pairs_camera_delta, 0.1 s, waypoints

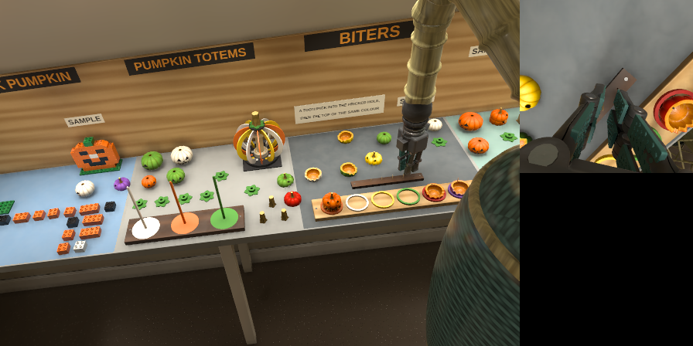R 492 -23 1430, 12 73 67, 43 57 -70, 16. Base. Camera 1054, -12 -73 -67

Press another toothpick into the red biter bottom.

position x=+5 y=+16 z=+15 rotation rx=+0.1 ry=+0.0 rz=+0.0 | base forward=+0 left=+0 turn_left=-0.1
